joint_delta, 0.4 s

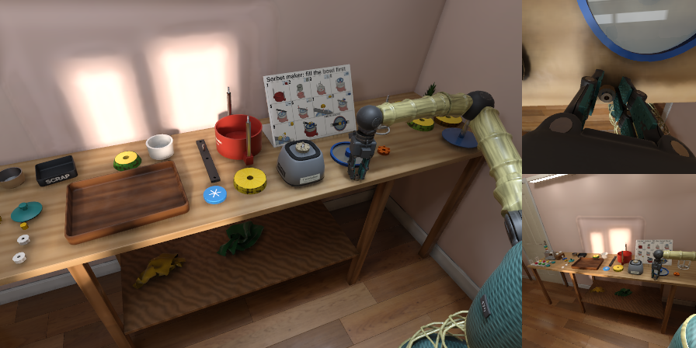R joints 148 72 43 117 -68 -90 -69, 586 -425 22, -2 8 -100, -96 -30 0, 29. Torso joints 401. Base. Camera 686 601 816, 20 -74 -65, -96 -28 2

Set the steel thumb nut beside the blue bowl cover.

R508466507530424470542488 B500500500
